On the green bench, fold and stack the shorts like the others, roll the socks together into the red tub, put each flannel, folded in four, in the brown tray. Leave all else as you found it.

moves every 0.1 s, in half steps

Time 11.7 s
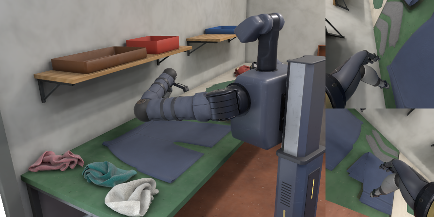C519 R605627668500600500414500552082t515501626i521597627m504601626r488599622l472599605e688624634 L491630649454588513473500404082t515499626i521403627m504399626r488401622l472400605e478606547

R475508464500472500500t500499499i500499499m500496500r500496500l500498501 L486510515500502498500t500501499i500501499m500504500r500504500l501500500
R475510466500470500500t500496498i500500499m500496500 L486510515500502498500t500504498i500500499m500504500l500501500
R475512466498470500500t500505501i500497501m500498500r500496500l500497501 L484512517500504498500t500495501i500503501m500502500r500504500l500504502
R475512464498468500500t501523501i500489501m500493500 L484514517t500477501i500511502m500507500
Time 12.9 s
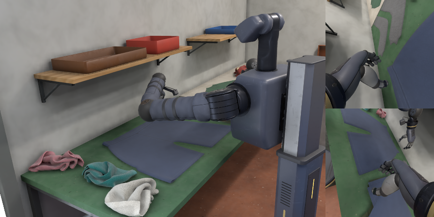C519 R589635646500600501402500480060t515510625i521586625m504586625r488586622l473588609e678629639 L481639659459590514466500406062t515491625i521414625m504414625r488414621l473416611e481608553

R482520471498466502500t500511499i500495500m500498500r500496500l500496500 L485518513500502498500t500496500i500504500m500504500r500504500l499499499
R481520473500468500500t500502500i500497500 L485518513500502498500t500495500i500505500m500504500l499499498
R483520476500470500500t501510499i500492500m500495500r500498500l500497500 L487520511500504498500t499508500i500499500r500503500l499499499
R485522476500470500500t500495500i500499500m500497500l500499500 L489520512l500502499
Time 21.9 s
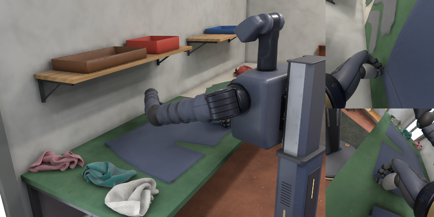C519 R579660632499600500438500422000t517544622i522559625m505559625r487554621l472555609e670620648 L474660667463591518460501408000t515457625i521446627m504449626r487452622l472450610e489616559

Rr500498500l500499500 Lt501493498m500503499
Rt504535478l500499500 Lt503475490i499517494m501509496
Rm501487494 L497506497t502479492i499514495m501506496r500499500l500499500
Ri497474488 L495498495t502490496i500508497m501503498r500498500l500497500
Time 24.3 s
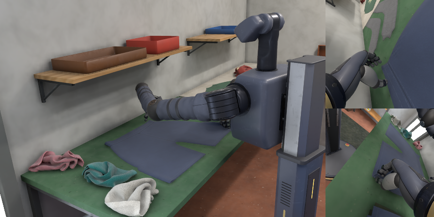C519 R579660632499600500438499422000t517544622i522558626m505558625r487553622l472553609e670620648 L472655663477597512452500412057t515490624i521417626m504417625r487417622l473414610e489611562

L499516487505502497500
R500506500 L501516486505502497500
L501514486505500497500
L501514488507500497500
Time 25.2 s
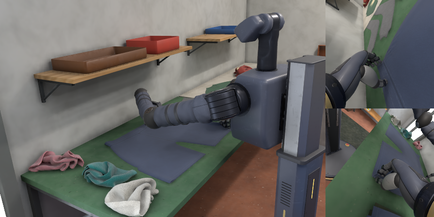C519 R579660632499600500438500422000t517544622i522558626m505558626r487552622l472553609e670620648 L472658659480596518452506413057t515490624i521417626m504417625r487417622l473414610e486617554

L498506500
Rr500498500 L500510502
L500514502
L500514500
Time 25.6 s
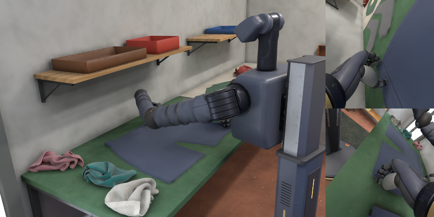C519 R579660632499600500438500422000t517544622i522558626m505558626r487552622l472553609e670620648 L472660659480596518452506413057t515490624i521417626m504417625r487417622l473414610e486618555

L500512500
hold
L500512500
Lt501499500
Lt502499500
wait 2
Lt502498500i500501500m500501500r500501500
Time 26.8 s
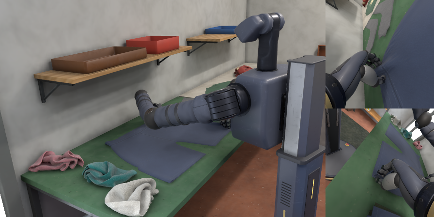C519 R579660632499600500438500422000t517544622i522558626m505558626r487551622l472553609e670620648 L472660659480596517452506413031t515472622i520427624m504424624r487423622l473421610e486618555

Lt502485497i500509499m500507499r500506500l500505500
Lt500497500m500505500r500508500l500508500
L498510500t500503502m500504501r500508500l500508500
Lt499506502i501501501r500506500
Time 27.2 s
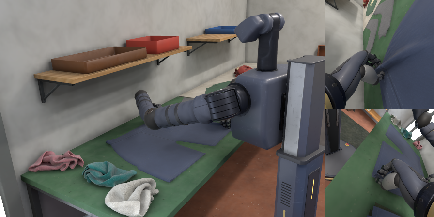C519 R579660632499600500438500422000t517544622i522558626m505558626r487551622l472553609e670620648 L473660659480596518452506413019t516466622i520432624m504430625r487432622l473430610e486618555

L498512500t499506502r500504500l500504500
Lm500501500r500503500l500503500
Lt500505502i500499501r500501500l500501500
Lt500508502i500496501m500497501r500496500l500496500
Lt500512502i500493501m500494501r500491500l500491500
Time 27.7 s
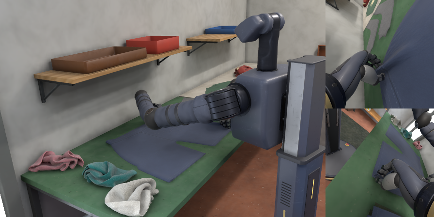C519 R579660632499600500438500422000t517544622i522558626m505557626r487551622l472553609e670620648 L473660659480596518452507413025t515470623i521432625m504430625r487432622l473430610e486618555

Lt500512501i500492500m500494500r500491500l500491500
Lt500512501i500493500
Lt501511501i501495500
Lt502510501
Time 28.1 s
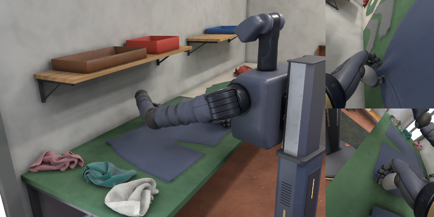C519 R579660632499600500438500422000t517544622i522558626m505557626r487551622l472553609e670620648 L473660659480596518451506413039t514479624i521424625m504425625r487425622l472423610e486618555

Lt502506501r500502500l500499500
Lt502498500i500501500m500501500r500504500l500504500
Lt503486498i499507499m500504499
Lt504474494i499513498m500507499
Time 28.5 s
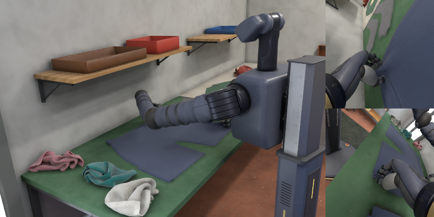C519 R579660632499600500438500422000t517544622i522558626m505557626r487551622l472553609e670620648 L472660659480596518452506413032t514474623i521426625m504427625r487429622l472426610e486618555

L498516500t504470491i499516497m500507498
Lt504471488i500518496m500509498r500503500l500503500
Lt502486494i500512497r500505500l500505500
Lt501494498i500509498m500506499r500506500l500506500
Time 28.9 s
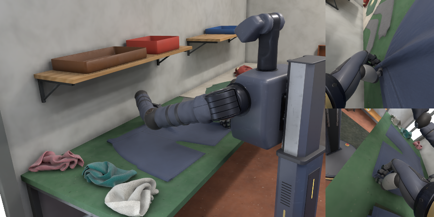C519 R579660632499600500438500422000t517544622i522558626m505557626r487551622l472553609e670620648 L473661659480596518452507413003t517453617i520436623m504434623r487432622l472430610e487619555

Lt500498500i500507499m500504500r500505500l500505500
Lt500494498i500509498m501505499r500504500l500504499
L496516499t500494498
Lt502482491i500516495m501508497r500503500l500502500
L497514497
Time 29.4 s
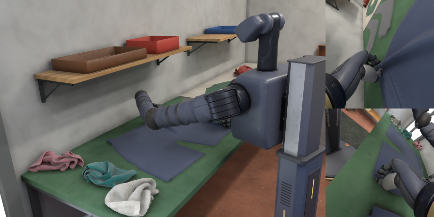C519 R579660632499600500438500422000t517544622i522558626m505557626r487551622l472553609e670620648 L473661659480596519451507413002t517453618i520437624m505436624r487437622l472435609e487619555

Lt503477487i500519493m500510497l500502500
L496516499t503476486i500520493
Li500521493m500510497r500502499l500502500
Lt503476485i500522492m500511496
Lt503475485r500503500l500502500
Li499523491
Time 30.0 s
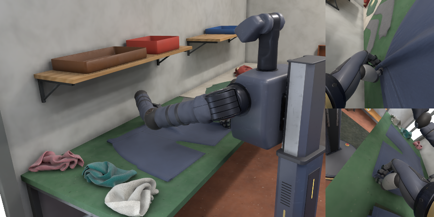C519 R579660632499600500438500422000t517544622i522558626m505557626r487551622l472553609e670620648 L472660659480596519452507413000t518452619i522437624m504438624r487440622l472439609e486619555

hold
Lt502474484m500512495
L498516500r501501499l501501500
Lt503474484m501511496
Lr500501500
Li500524491
Lm500511495r500502500l500501500
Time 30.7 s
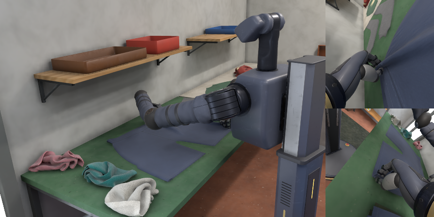C519 R579660632499600500438500422000t517544622i522558626m505557626r487551622l472553609e670620648 L472660659480596519452507413000t519452619i523437625m505439625r487441622l473440609e486618555

Lt502473484m500512495
Lt501472483
Li494523491
Lm501512495r500501500l500501500
R498498500 L499514496
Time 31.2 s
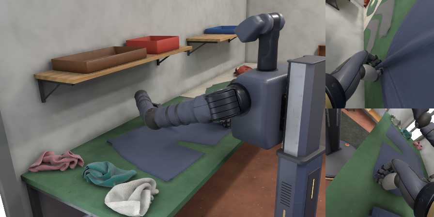C519 R579660632499600500438500422000t517544622i522558626m505557626r487551622l472553609e670620648 L472660659480596519452507413000t520452619i523437625m504440625r488443622l473441609e486618555

R497484497 L493502494i498525490
R494472492 L491490494r500501500
R494466490 L490480492t502472482i500526489l500501500
R494466488 L492474490500500500500i501527489m501511495
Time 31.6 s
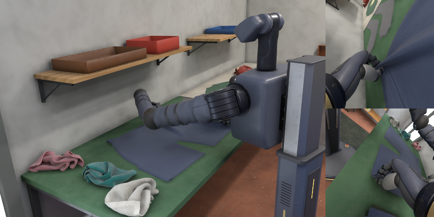C519 R578655631499600500438500422000t517544622i522558626m505557625r487551622l472553609e669619649 L471658658480596518451506413000t519451619i518436625m504442624r488444622l473442609e485618553

R493466486 L494474490
R491468486 L494478490
R491468486 L490480490
R491468484 L490480490
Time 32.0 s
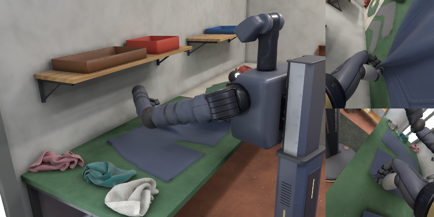C519 R576647628499600500438500422000t517544622i522558626m505557625r487551622l472553609e666618651 L470653656480596518451506413000t520451619i520436625m505442624r488444622l473443609e483616551

R490468481 L490482490
R486468479 L490482488
R483468476 L489482487
R481468473 L489482485
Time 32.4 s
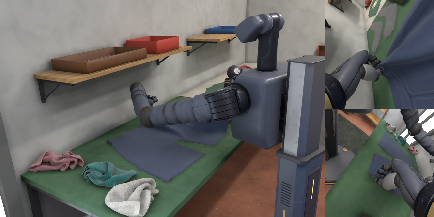C519 R574640623499600500438500422000t517544622i522558626m505557625r487551622l472553609e661617653 L468648653480596518451506413000t520451619i520436625m505442624r488444622l473443609e481614549

R482466471 L487484485
R481468467 L485486482
R477468466 L485488482
R475470464 L486490480
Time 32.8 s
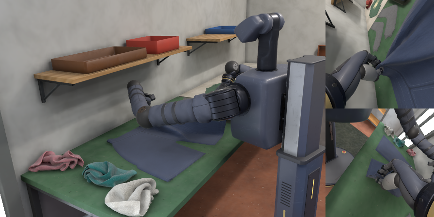C519 R569632617499600500438500422000t517544622i522558626m505557625r487551622l472553609e652616655 L465644650480596518451506413000t520451619i520436625m505442624r488444622l473443609e479613546

R475472464 L484490480
R476472462498498500500 L482492478
R474472459498496500500 L481494475
R470472459500496500500 L479496473
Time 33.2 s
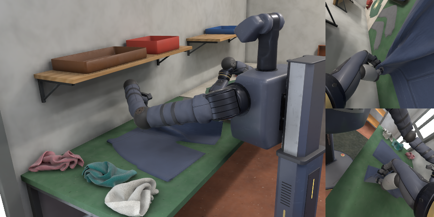C519 R564626609500600500439499421000t517544622i522558626m505557625r487551622l472553609e641614657 L461642645480596518451506413000t520451619i520436625m505442624r488444622l473443609e477613542

R469472456500496500500 L480496471
R469476456500496500500 L478496469
R467482454500496498500e434474502 L478496470
R467486454 L478498470
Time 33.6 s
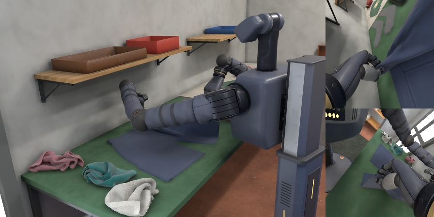C519 R557620599501600500441500419000t517544622i522558626m505557625r487551622l472553609e627611658 L457641639480596518451506413000t520451619i520436625m505442624r488444622l473443609e475613537

R467494454500498500500 L476502470
R467500454 L476506470
R467500454 L478508470e489494475
R467500454 L480512471e489494475
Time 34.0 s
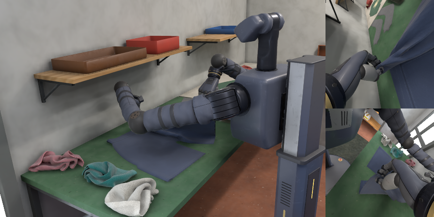C519 R550619589501600500442500419000t517544622i522558626m505557625r487551622l472553609e615608656 L452642632480596518451506413000t520451619i520436625m505442624r488444622l473443609e473613532

R469502454 L477516472
R469502454 L479520473
R469502456 L479520475
R471502457 L482518478
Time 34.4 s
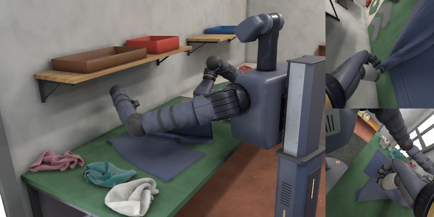C519 R543619580501600500442501419000t517544622i522558626m505557625r487551622l472553609e604607652 L448645626480596518451506413000t520451619i520436625m505442624r488444622l473443609e472614527

R472502459 L484518478
R474504461500498500500 L486516480
R474506461500496500500 L487516483498500502500
R475508464 L487516485496500501500
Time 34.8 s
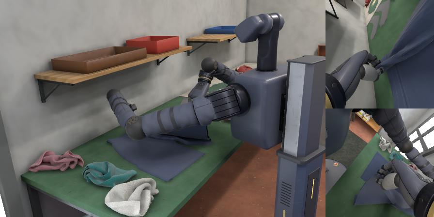C519 R537620571501600500443501418000t517544622i522558626m505557625r487551622l472553609e594606647 L445648622480596517451505413000t520451619i520436625m505442624r488444622l473443609e472616524

R477512466500498502500 L489516487496500501500
R478516469500496502500 L490514488498498502500
R478516469 L492514488497498503500
R478518469500498500500 L492514490m500511495
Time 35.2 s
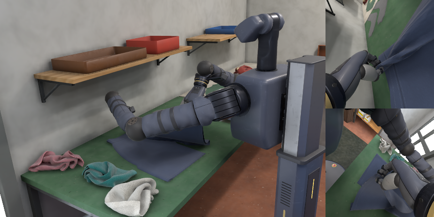C519 R533622565501600500445500417000t517544622i522558626m505557625r487551622l472553609e588606643 L442651620479597515452503413000t520451619i520436625m505442624r488444622l473443609e471616522

R480520471498496500500 L492516490498500502500
R479520473 L492516490496500501500
R481520473500498500500 L494514492r500501500
R482520471500498500500e479488485 L495514493498500502500
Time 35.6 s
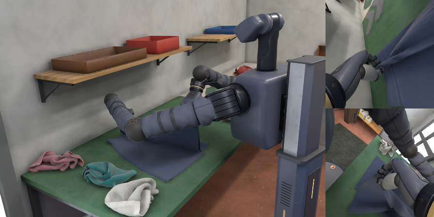C519 R528626558501600500447500416000t517544622i522558626m505557625r487551622l472553609e583608638 L441654617478597513451500413000t520451619i520436625m505442624r488445622l473443609e471616522

R481522473500498502500e482474490 L495514493498498502500
R486516480500498502500e489474495 L495512495
R494508490
R500504498
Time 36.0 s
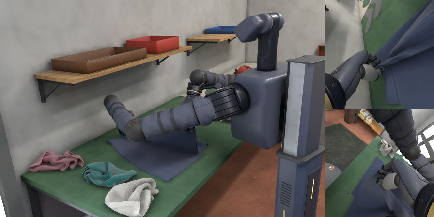C519 R525629554501600500448500415000t517544622i522558626m505557625r487551622l472553609e580605637 L440656616477597511452499412000t520451619i520436625m505442624r488445622l473443609e472617521

hold
hold
hold
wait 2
L500500500t500476486i500525491m500509496r500499500l500499500
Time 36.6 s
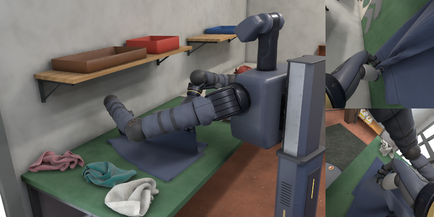C519 R525629554500600499448500415000t517544622i522558626m505557625r487551622l472553609e581605637 L440656616477597511452499412000t520451619i520436625m504442624r488445622l473443609e472617521

L498498500t498491496i500516495m500504498r500496500l500496500
Lt495516504i501500499m500493500r500491500l500489500
L498500498t495517505i501501500m500496501l500493500
L498502498t494527504i501493500m500488501r500488500l500490500
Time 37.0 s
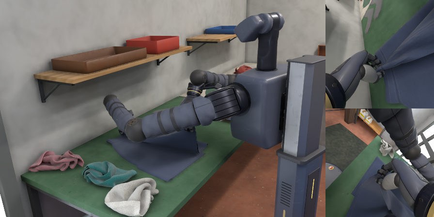C519 R525629554500600499448500415000t517544622i522558626m505557625r487551622l472553609e581605637 L439655616477597511452499412014t516465624i521436625m504437625r488437622l472434609e471616521

L498502498t496517502i500496500m500496500r500496500l500498500
L498502498t499512500i500492500m500492500r500492500l500492500
L499500496t501500500i500499500m500499500r500498500l500497500
L499500496t501502500i500495500m500495500r500494500l500493500
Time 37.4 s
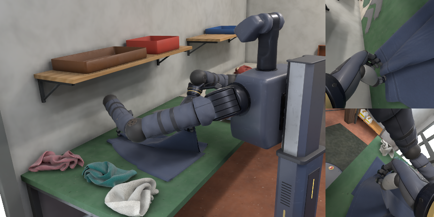C519 R525629554500600499448500415000t517544622i522558626m505557625r487551622l472553609e581605637 L439655615477597511452499412034t515478625i521430626m504430625r488430622l472427609e471616521

L497502495
L497502497t500504500i500495500m500495500r500495500l500495500
L497502497t500502500m500497500l500498500
L499500496t500503500i500496500m500496500r500496500l500497500
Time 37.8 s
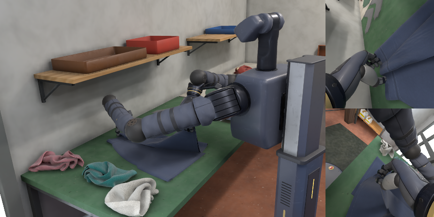C519 R525629554500600499448500415000t517544622i522558626m505557625r487551622l472553609e581605637 L438655614477597511452499412041t515481625i521425625m504425625r488425622l472423609e471616520

L497500495
L497500495t500504500i500497500m500497500r500497500l500496500
L497502495i500497500m500498500r500497500
L497502495t500504500i500497500m500497500r500497500l500497500
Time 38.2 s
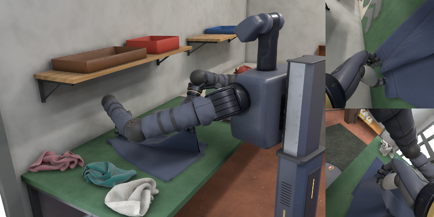C519 R525629554500600499448500415000t517544622i522558626m505557625r487551622l472553609e581605637 L438655613477597511452499412048t515485625i521421625m504422625r488421622l472419609e471616519

L497502495
hold
hold
hold
L510502512494502501500
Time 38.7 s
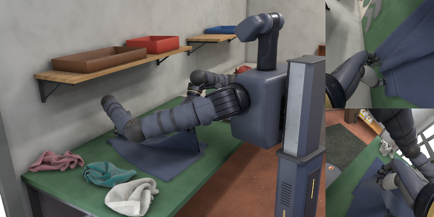C519 R525629554500600499448500415000t517544622i522558626m505557625r487551622l472553609e581605637 L437655613477597511452499412052t514487625i521420625m504420625r488419622l472418609e471616519

L518502522485502503500
L519502525483502504500
L515504518485500505500
L506510508487500503500
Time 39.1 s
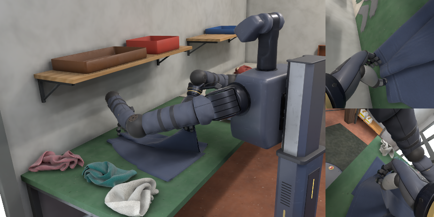C519 R525629554500600499448500415000t517544622i522558626m505557625r487551622l472553609e581605637 L441655617475597501451488413052t514487625i521420625m504420625r488419622l472418609e472614526

L500514500491502502500
L494514492
L492508488498500500500
L488504481
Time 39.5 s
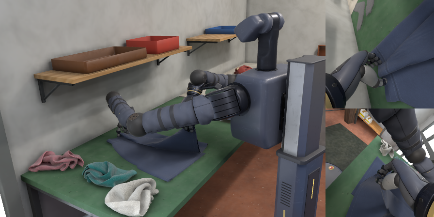C519 R525629554500600499448500415000t517544622i522558626m505557625r487551622l472553609e581605637 L440657615474597497451484414052t514487625i521420625m504420625r488419622l472418609e472614528

L487504477
L483504474
L480502471
L480502471
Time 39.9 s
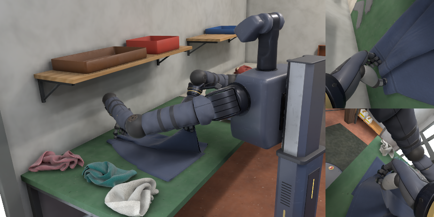C519 R525629554500600499448500415000t517544622i522558626m505557625r487551622l472553609e581605637 L436657610475597497451484414053t514487625i521419625m504420625r488419622l472418609e471614524

L480502469
L480502469i499502500
L480502471
L481502473
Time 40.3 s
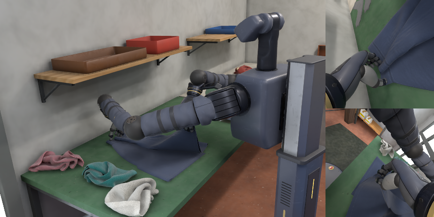C519 R525629554500600499448500415000t517544622i522558626m505557625r487551622l472553609e581605637 L432657604474597497451484414052t514487625i521420625m504420625r488419622l472418609e470614520

L481502473
L482502471
L483500474e494488480
L483500476i501501500
